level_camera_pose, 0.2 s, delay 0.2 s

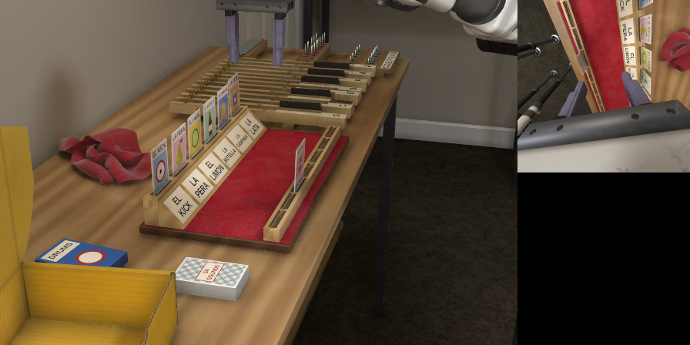R -7 323 1214, 0 100 0, -96 0 29, 60. Camera 571, 0 39 92, 100 1 0
R498581553500600500404500529060

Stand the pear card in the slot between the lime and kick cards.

done
